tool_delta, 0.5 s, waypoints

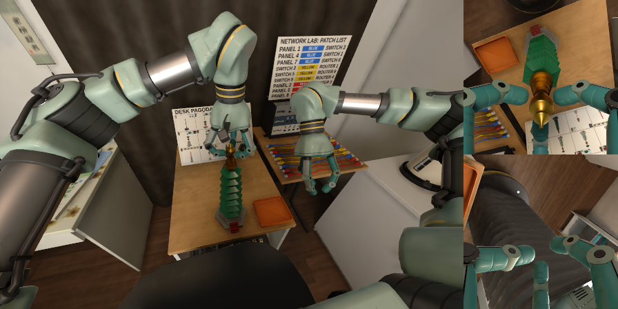R 235 351 264, 13 80 -58, 17 -59 -79, 22, tips 0 -16 133, 18 10 147, -18 11 146. L -2 274 321, 0 100 0, -93 0 -38, 30, tips 0 23 132, 21 -11 133, -20 -12 132. Base. Camera 612, 0 66 75, 100 0 0

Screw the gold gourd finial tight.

R500500500501499500499t500500500i499499501m500499500 L499501499500499518488t500498500i493503499m506504500 B501500500
